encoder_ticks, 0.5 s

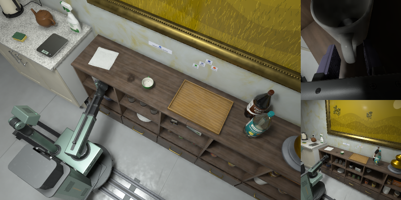R joints -14 71 66 -136 56 -60, 644 259 54, 40 70 -59, 86 -50 0, 42. Torso joints 243. Base. Camera -60 -706 1764, 40 24 -89, 51 -86 0
1886,71,66,502,2682,1366,42,243,0,0,2048

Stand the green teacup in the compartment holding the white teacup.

1923,53,48,522,2697,1341,94,245,0,0,2048
